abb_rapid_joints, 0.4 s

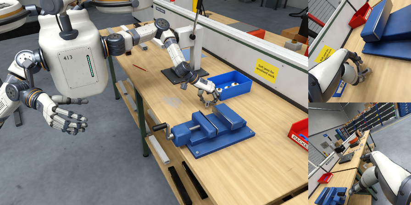R joints 41 44 -27 129 -130 54 -88, 460 -22 1217, 18 92 -36, 98 -15 10, 96, tips 15 -12 123, 21 106 124, 4 106 125, -13 107 122, -28 104 102. L joints 80 111 -113 111 23 -47 86, 283 567 940, 0 21 -98, -65 -75 -16, 34, tips 15 -23 124, 23 -72 125, 6 -72 125, -10 -40 66, -21 -39 59. Torso joints 647. Camera 1019 -1 1605, -76 28 -59, 38 92 -6
T_ROB_R: MoveAbsJ [41.1,43.7,-27.4,129.2,-129.5,53.8,-88.1], vmax, fine, tool0;
T_ROB_R: g_MoveTo 96.0;
T_ROB_R: Set_thumb [14.9,-12.0,123.1];
T_ROB_R: Set_index [21.1,105.6,124.2];
T_ROB_R: Set_middle [3.9,106.3,125.3];
T_ROB_R: Set_ring [-12.6,106.7,121.6];
T_ROB_R: Set_little [-28.2,104.3,102.2];
T_ROB_L: MoveAbsJ [79.7,110.7,-112.7,110.6,23.0,-47.5,86.1], vmax, fine, tool0;
T_ROB_L: g_MoveTo 34.4;
T_ROB_L: Set_thumb [14.7,-22.7,124.2];
T_ROB_L: Set_index [23.5,-72.0,125.5];
T_ROB_L: Set_middle [6.4,-72.2,125.4];
T_ROB_L: Set_ring [-10.0,-40.3,66.0];
T_ROB_L: Set_little [-21.0,-39.2,59.5];
Set_torso [646.9];

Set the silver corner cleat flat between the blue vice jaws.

T_ROB_L: MoveAbsJ [79.9,108.5,-116.6,108.7,19.1,-46.4,91.1], vmax, fine, tool0;
T_ROB_L: g_MoveTo 35.3;
T_ROB_L: Set_thumb [14.7,-21.9,124.3];
T_ROB_L: Set_index [23.5,-72.3,125.8];
T_ROB_L: Set_middle [6.5,-72.5,125.4];
T_ROB_L: Set_ring [-10.1,-40.3,66.0];
T_ROB_L: Set_little [-20.6,-39.2,59.6];
